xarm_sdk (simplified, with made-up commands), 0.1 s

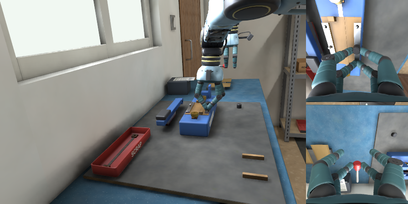R 481 -163 165, 0 0 -100, -24 97 0, 57, tips 19 -37 131, 19 37 131, -19 16 131, -19 -16 131. L 457 187 85, 5 9 -99, -97 -23 -7, 9, tips 18 11 128, 19 -14 130, -19 -4 130, -19 4 130. Base. Camera 195 865 336, 56 -77 -30, -82 -56 -10
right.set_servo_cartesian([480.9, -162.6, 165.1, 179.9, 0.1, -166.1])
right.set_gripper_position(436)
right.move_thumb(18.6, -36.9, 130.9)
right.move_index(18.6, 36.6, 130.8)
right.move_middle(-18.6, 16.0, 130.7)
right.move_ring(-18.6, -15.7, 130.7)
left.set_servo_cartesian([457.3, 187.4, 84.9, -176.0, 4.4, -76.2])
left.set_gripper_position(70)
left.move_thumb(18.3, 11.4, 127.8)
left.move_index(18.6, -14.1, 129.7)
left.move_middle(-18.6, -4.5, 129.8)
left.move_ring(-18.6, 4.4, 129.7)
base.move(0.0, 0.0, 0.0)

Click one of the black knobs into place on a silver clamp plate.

right.set_servo_cartesian([482.5, -162.2, 164.8, 179.9, 0.0, -166.1])
right.set_gripper_position(439)
right.move_thumb(18.6, -37.0, 130.9)
right.move_index(18.6, 36.9, 130.8)
right.move_middle(-18.6, -1.0, 124.1)
right.move_ring(-18.6, 1.3, 123.5)
left.set_servo_cartesian([457.2, 188.8, 72.8, -176.5, 5.5, -76.2])
left.set_gripper_position(0)
left.move_thumb(18.5, -18.7, 108.7)
left.move_index(18.6, 32.9, 89.7)
left.move_middle(-18.6, 38.4, 85.9)
left.move_ring(-18.6, -38.4, 85.7)
base.move(0.1, 0.1, 0.0)
